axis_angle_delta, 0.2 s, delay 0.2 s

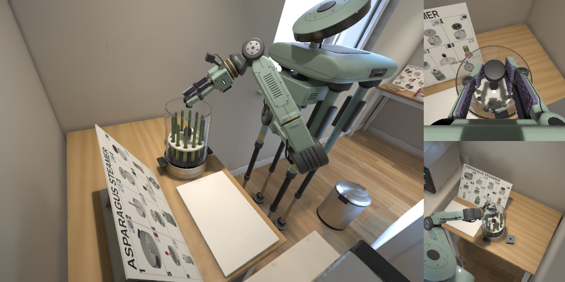R 666 -14 1147, 72 -23 -65, -29 -96 1, 39. Base. Camera 925 543 1423, -45 -67 -59, -87 47 12

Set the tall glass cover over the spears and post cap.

position: -0.1 0.0 -1.2; rotation: -0.37 -0.93 0.03 0.2; gripper: 2.9
base: 0.0 0.0 0.0
